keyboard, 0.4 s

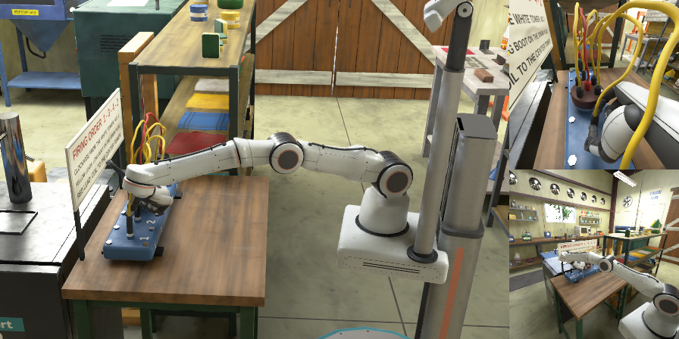R -362 911 1598, -44 86 26, 52 1 86, 3, tips 24 48 154, 29 81 156, 9 64 89, -15 61 80, -31 59 73. Base. Camera 1007, 1 43 90, 100 -2 0

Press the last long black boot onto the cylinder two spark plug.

> a1 r8 z2 thumb -2 -21 8 index 0 19 9
